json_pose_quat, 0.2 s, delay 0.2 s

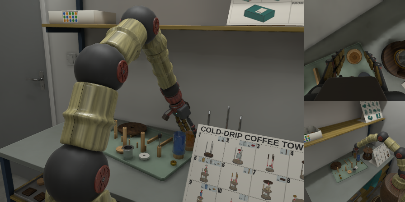R 755 -219 917, 33 -38 -87, -75 -66 0, 71. Base. Camera -361 -225 1397, 94 17 -28, 19 -98 2
{"arm": {"position": [0.755, -0.219, 0.917], "rotation": [0.106, 0.880, -0.398, 0.237], "gripper": 0.071}, "base": [0.000, 0.000, 0.000]}

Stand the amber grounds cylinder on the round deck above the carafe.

{"arm": {"position": [0.755, -0.219, 0.895], "rotation": [0.106, 0.879, -0.398, 0.238]}}
